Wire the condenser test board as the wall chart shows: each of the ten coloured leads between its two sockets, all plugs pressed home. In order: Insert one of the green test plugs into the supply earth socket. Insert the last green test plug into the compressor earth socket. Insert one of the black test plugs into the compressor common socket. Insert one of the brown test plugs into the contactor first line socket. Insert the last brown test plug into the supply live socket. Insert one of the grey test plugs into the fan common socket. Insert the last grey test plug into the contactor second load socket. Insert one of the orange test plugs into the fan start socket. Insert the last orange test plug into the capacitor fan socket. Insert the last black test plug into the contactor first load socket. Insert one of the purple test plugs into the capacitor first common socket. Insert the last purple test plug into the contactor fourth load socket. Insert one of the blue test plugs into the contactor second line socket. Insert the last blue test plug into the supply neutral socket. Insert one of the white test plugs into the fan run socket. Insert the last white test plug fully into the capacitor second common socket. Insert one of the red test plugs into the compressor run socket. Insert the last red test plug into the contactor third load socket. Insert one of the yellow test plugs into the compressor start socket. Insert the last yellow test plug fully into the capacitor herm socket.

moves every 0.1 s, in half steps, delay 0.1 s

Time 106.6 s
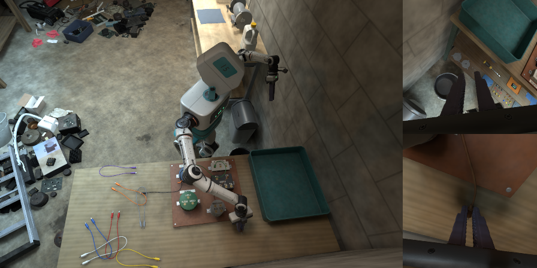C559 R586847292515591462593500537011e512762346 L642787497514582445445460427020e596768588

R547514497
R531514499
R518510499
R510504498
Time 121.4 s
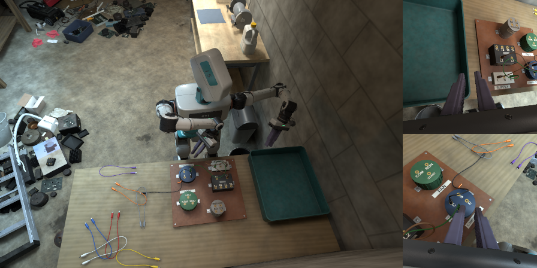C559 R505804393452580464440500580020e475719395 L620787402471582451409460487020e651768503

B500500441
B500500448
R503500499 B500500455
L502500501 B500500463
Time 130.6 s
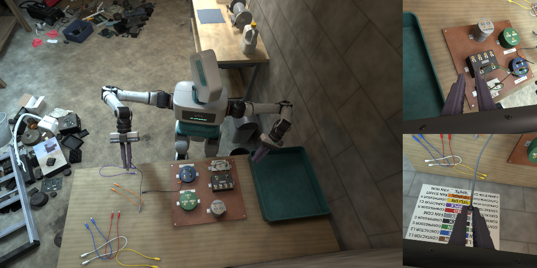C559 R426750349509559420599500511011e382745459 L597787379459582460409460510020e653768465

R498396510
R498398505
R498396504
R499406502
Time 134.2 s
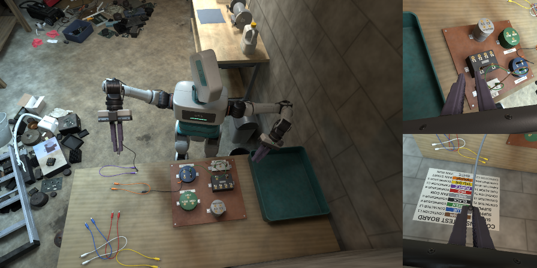C559 R425712352509559420599500511011e393724454 L597787379459582460409460510020e653768465

hold
hold
hold
hold
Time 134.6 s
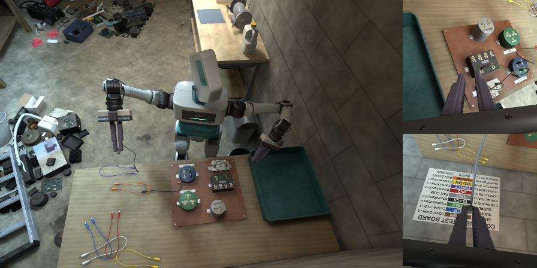C559 R425712352509559420599500511011e393724454 L597787379459582460409460510020e653768465

hold
hold
hold
hold
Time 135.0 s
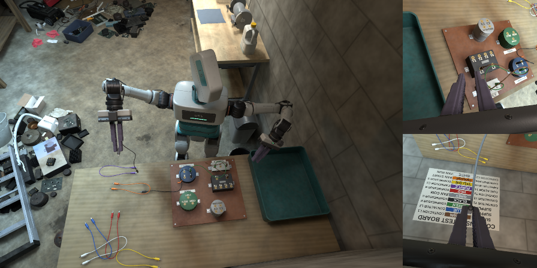C559 R425712352509559420599500511011e393724454 L597787379459582460409460510020e653768465

hold
hold
hold
hold
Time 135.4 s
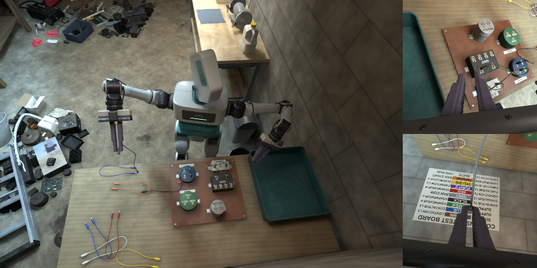C559 R425712352509559420599500511011e393724454 L597787379459582460409460510020e653768465

hold
hold
hold
hold
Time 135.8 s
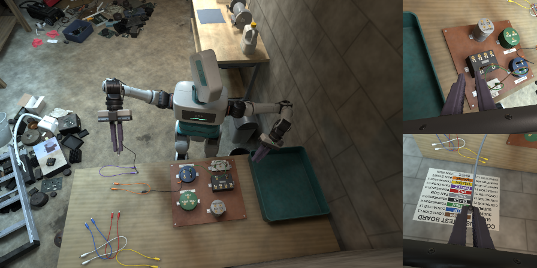C559 R425712352509559420599500511011e393724454 L597787379459582460409460510020e653768465

hold
hold
hold
R501500472500496509500
R506500443500490520500
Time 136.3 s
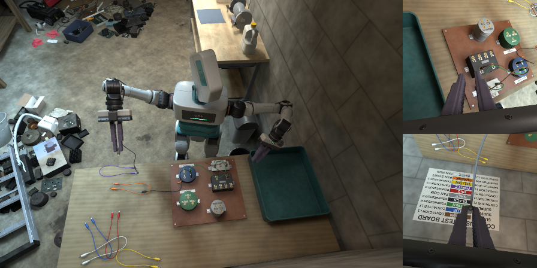C559 R425712352509559420599500511011e393724454 L597787379459582460409460510020e653768465

R510504419500482530500
R512506405499476541500
R512506400500474544500
R513506398500472544500
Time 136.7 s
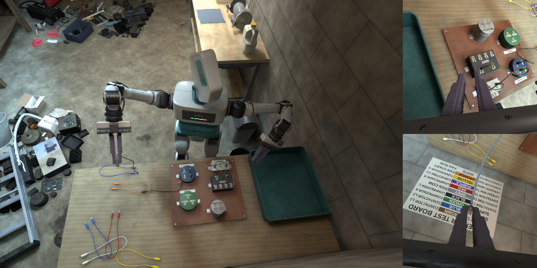C559 R427713335506561421595522524011e401720442 L597787379459582460409460510020e653768465

R513510396499472546500
R514516399499470546500
R521532409500468544500
R528550418498468543500
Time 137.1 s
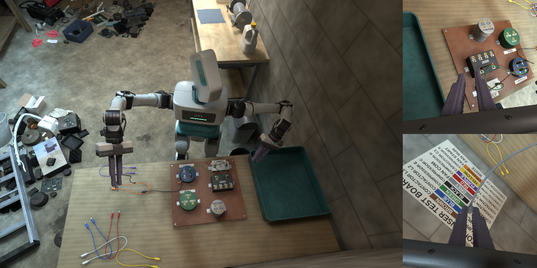C559 R430716313502564423574550544011e418718424 L598787379459582460409460510020e653768465

R530566432500468544500
R534578447500466544500
R541584461501464542500
R543586473504464541500
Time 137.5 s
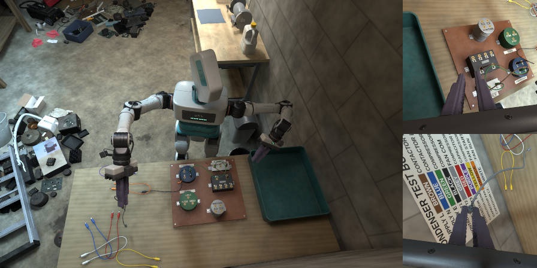C559 R438730297500565424540570560011e427724413 L598787378459582460409460510020e653768465

R552586492504464541500e484516497
R559584509504462541500e475510506
R559578524504460539500e474510508
R560578531504460539500e479510508
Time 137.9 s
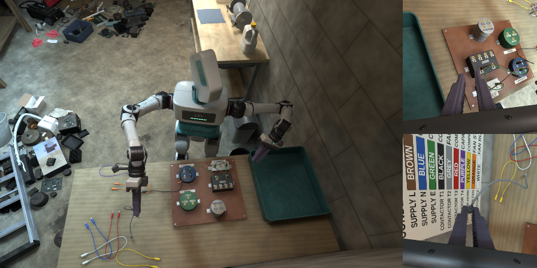C559 R449749295500566425498575566011e423728412 L598787378459582460409460510020e653768465

R561578534504458539500e484508506
R565574536505458537500
R564574537503458537500
R564576537503456537500
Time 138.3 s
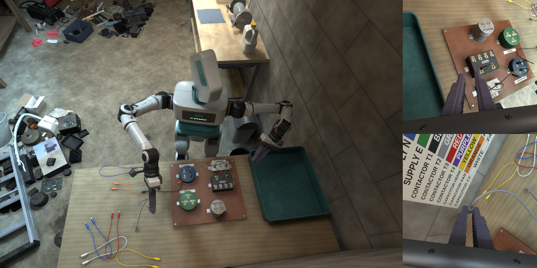C559 R465769303504569428451564559011e419730413 L598787379459582460409460510020e653768465

R562578537503454537500
R565576536504454535500
R563576535504454535500
R563576535502452534500
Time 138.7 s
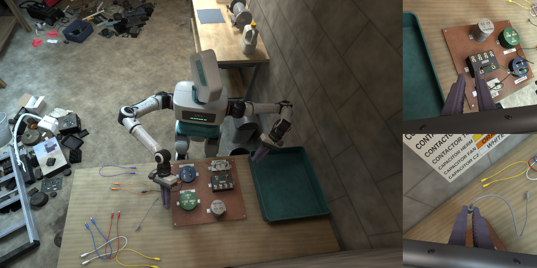C559 R477784310508572431421547540011e420732411 L597787378459582460409460510020e653768465

R565576536501452531500e518510484
R564576537501450531500e523510482
R564578537501450531500e525516478
R563576535500450529500e528520477
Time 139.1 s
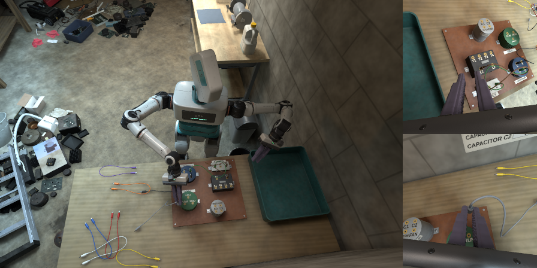C559 R493803320515576437402520501011e426736406 L598787379459582460409460510020e653768465

R560574533502452525500e529518480
R552568530501458522500e526522481
R534558522500472515500e518522484
R519548511499484506500e509520489
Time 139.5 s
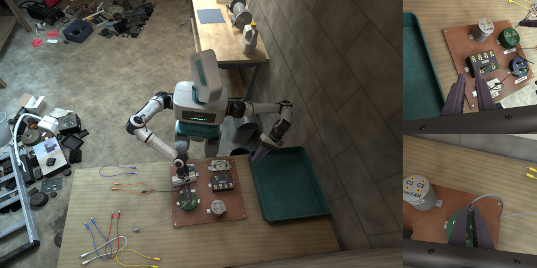C559 R506819326521580443405502468011e431741402 L598787379459582460409460510020e653768465

R507534503499492502500
R502522501
hold
R499502502
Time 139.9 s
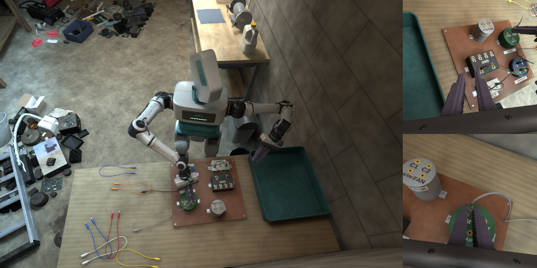C559 R507826327522580444407500463011e432743400 L597787378459582460409460510020e653768465

hold
hold
hold
hold
R499498497
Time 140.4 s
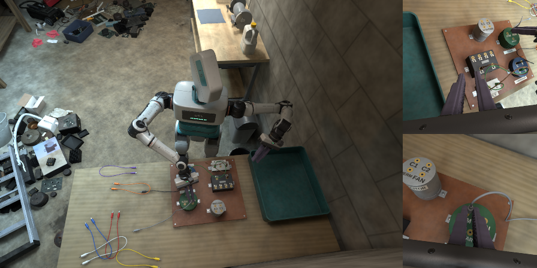C559 R507826328522580444407500463011e432743400 L598787379459582460409460510020e653768465

hold
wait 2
R502502501
R505504502
R507508503
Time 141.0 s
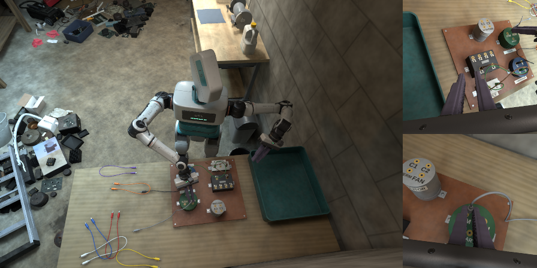C559 R507826327522580444407500463011e433743400 L597787379459582460409460510020e653768465

R507508503
R504508502
R502508501502500501500
R502508501
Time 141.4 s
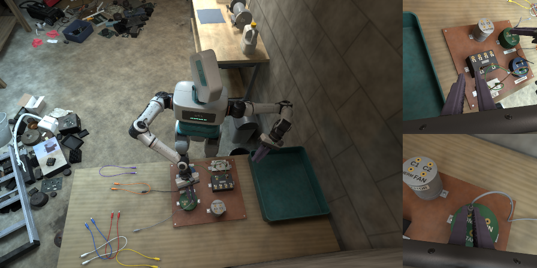C559 R508827328522580444407500463011e433744400 L598787379459582460409460510020e653768465

R500508500
R500510500
R500510500
R500514500
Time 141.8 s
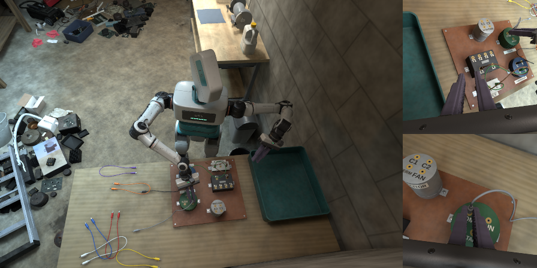C559 R509829328522580444407500463011e434745399 L597787379459582460409460510020e653768465

R499518502
R499524502
R499522502
R498520504
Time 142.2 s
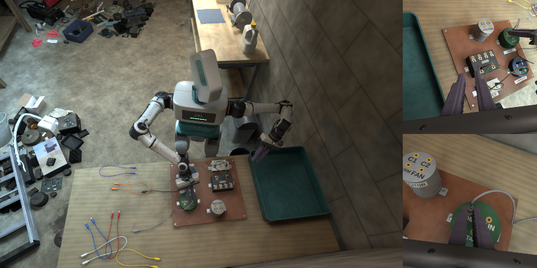C559 R509831328522580444407500463011e434746399 L597787379459582460409460510020e653768465

R498524505
R498528505
R498530505
R498530505
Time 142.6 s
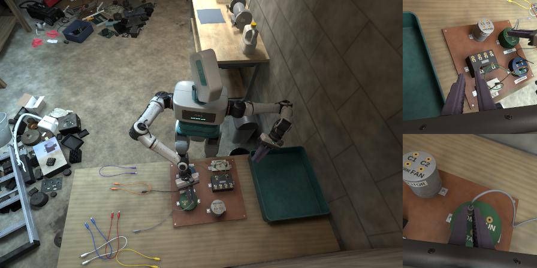C559 R508832328523579443407500463011e433747399 L598787379459582460409460510020e653768465

R497532507
R497536507
R496542509
R496544509
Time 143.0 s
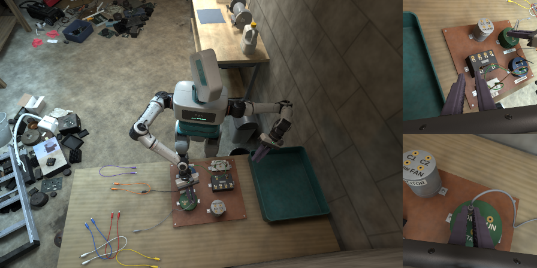C559 R508833328523578441407500463011e433748399 L597786379459582460409460511020e653768465

R495546511
R499502497500500500500
hold
hold
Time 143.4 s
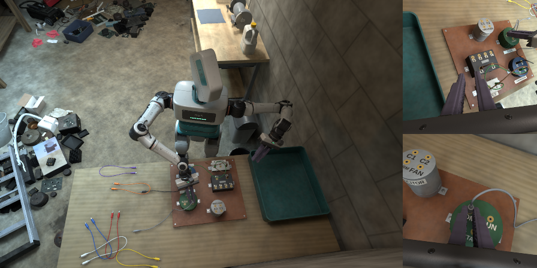C559 R508833328523577441407500463011e433748399 L598787379459582460409460510020e653768465

hold
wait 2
R501502498500500500510
R501502498500500500509
hold
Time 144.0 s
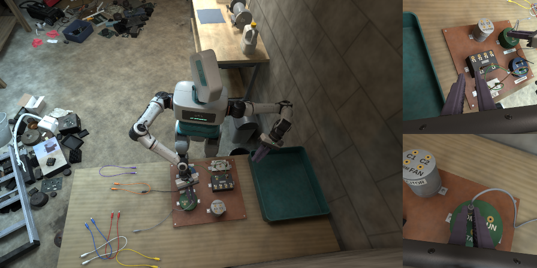C559 R508833328523578441407500463011e433748399 L597787379459582460409460510020e653768465

hold
hold
hold
R498494505
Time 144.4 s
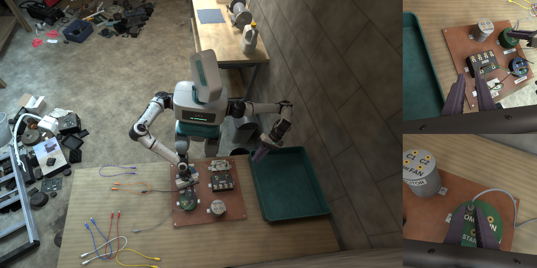C559 R509833328523578441407500463020e433748399 L597787379459582460409460510020e653768465

R491476520
R486452536
R482432549
R473424556500502500500
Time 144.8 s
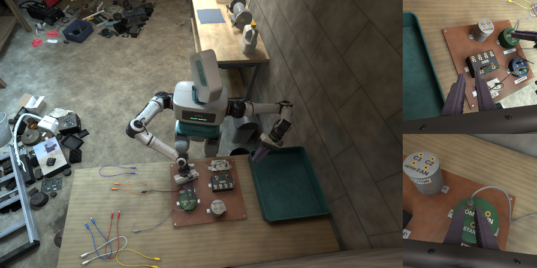C559 R506823335524577441407500463020e427741403 L597787379459582460409460510020e653768465

R460426555502506501500
R443436545504512502500e456452548
R418456527504522502500e456464548
R400472512504530500500
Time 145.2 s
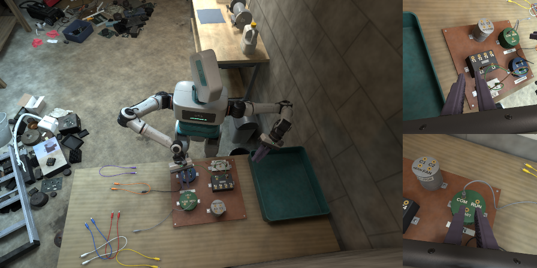C559 R495810344519578440405500470020e419733411 L598787379459582460409460510020e653768465

R396478508507532499500
R394478507510530498500
R395480510509526495500
R396482513509524495500e443508558
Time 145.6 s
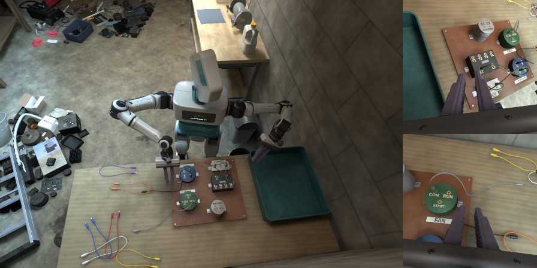C559 R472805346507581441400503492020e407731422 L598787379459582460409460510020e653768465

R397482515510520493500e446512561
R401480520509518491500e444522567
R404482529509516489500e443532573
R409480538508512488500e448538577
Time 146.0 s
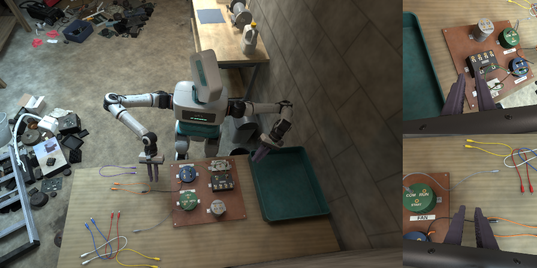C559 R450801350505584446401510507020e394735436 L598787378459582460409460510020e653768465

R413478547508510488500e450548583
R421476559507506485500e457556586
R430476568507504485500
R442476577505502485500
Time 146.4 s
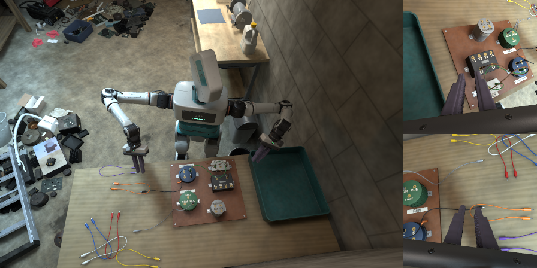C559 R431796362511586450403521514020e382746455 L597787378459582460409460511020e653768465

R453476586505498485500
R464476591503496484500
R473476595501494483500
R481478592500492485500
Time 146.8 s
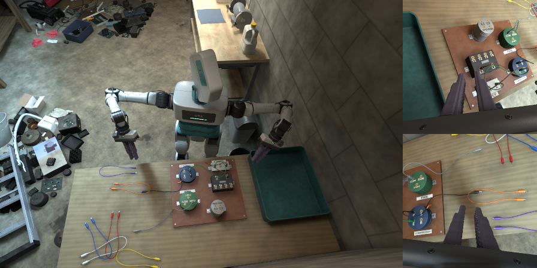C559 R421789384525584451407535512020e378770477 L597787379459582460409460510020e653768465

R485484577500492489500
R491492555501496494500
R497496527
hold
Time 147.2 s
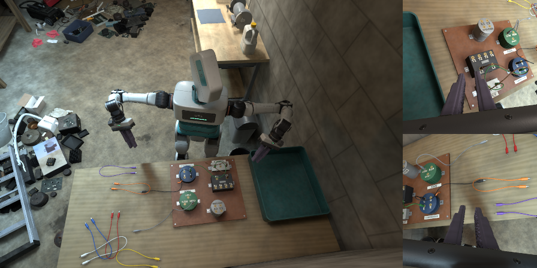C559 R418787397532581451409541508020e380781484 L597787379459582460409460510020e653768465

hold
hold
B500500498
B500500491
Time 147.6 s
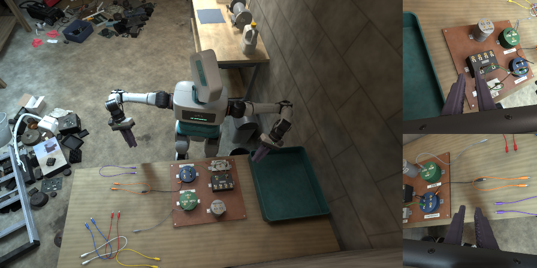C559 R419787396532582452409540508020e380780484 L597787378459582460409460510020e653768465

B500500481
L498500499 B500500469
R497500501 B500500459
B500500449
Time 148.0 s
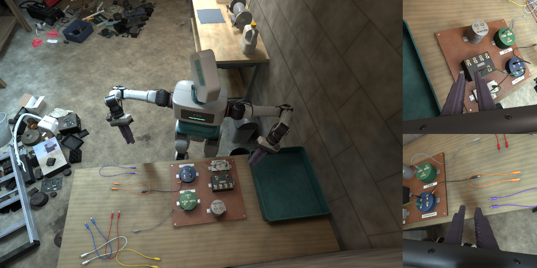C559 R411787406527582449410540517020e381780497 L588787371456582464410460519020e651768453

B500500441
L498500499 B500500434
R499502502 B500500429
B500500426
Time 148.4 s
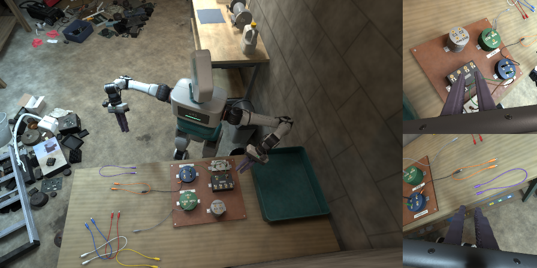C559 R401787425518582445414540532020e386780516 L569787361450582472415460534020e646768433

B500500425
B500500425
B500500426
B500500429
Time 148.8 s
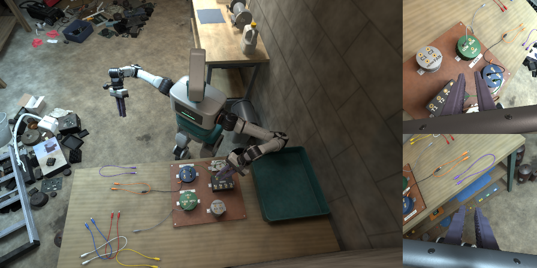C559 R392787454505582442424541551020e399780545 L540787352445582484425460553020e633768404

B500500435
B500500442
B500500450
R501500498 B500500459
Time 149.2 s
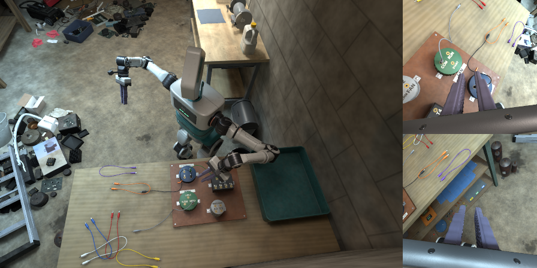C559 R390787479494582443436541565020e415780568 L515787350443582495437460566020e615768382

B500500470
L503500499 B500500481
R499500497 B500500492
L503500499
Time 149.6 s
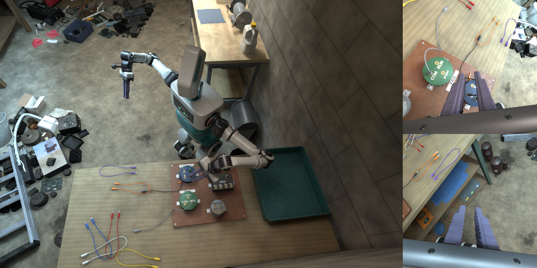C559 R390787489489582443441540570020e425780578 L505787350443582500443460571020e605768373

hold
hold
hold
L482510486498504504506
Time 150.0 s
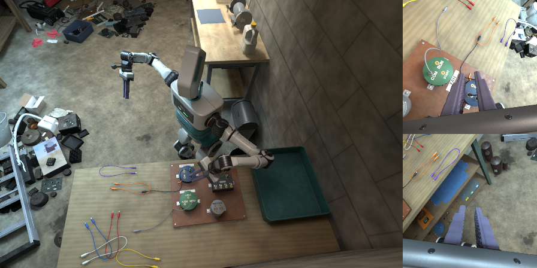C559 R390787489489582444441540570020e425780578 L505787350443582500442460571020e606768373

L464524468495508506500
L448536455491512511500
L439542446489514515500
L436546443486514516500
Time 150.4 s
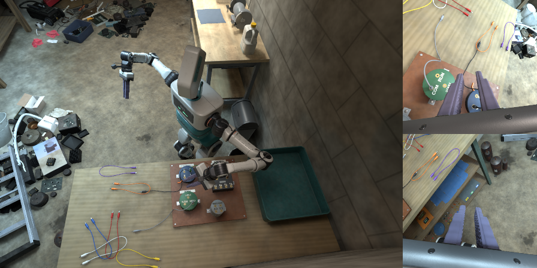C559 R390787489489582444441540570020e425780578 L496793342438578501450460577026e604767371

L434548442485512515500
L436548443485512515500
L436548443485510515500
L434548442483508514500
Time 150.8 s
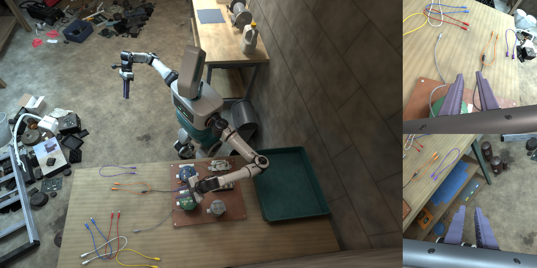C559 R390787489489582444441540570020e425780578 L482803330430571500463463585026e597766364

L434548442482508512500
L436546443483506510500
L436548443481504509500
L436550443479504508500
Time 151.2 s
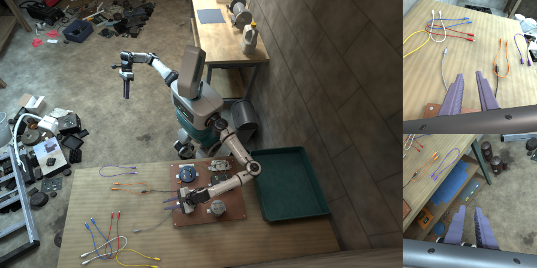C559 R390787489489582444441540570020e425780578 L466816315423564495472474592026e584769355

L436550443480504506500e441514471
L438552444480502504500e435514473
L438554444479500504500
L440560447478500501500
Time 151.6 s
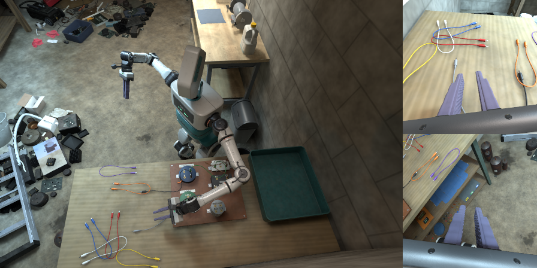C559 R390787489489582444441540570020e425780578 L454826304421561489475485596026e573772350

L444560449478500499500
L455554458483500499500
L469546471487500499500
L485526485
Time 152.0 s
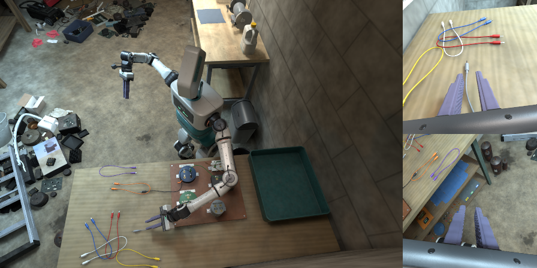C559 R390787489489582444441540570020e425780578 L443839295421559482476498597026e558779347

hold
hold
hold
L485504495
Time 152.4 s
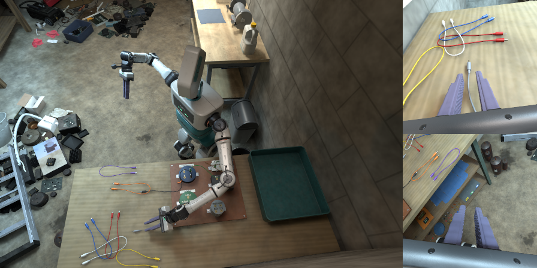C559 R390787489489582444441540570020e425780578 L442841294421559480476500597026e555781347

L471508491500502500500
L459512488500506500500
L454516486500506500500
L456524487501506498500
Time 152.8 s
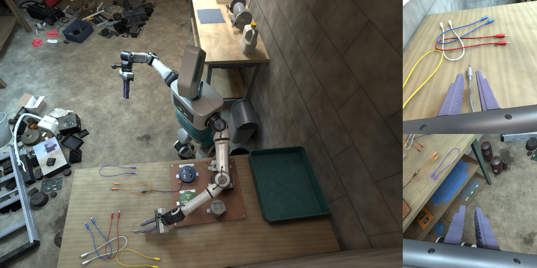C559 R390787489489582444441540570020e425780578 L434843291421559483479500598026e548784347

L461526489500508500500
L473526492
L483522494
L493514497498500499500
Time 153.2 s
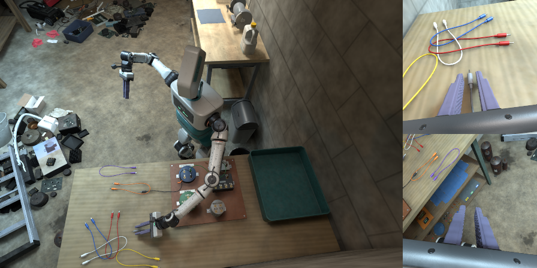C559 R390787489489582444441540570020e425780578 L427849289420559486483500599026e532790349

L498512499
hold
hold
hold
L500502500500500500474
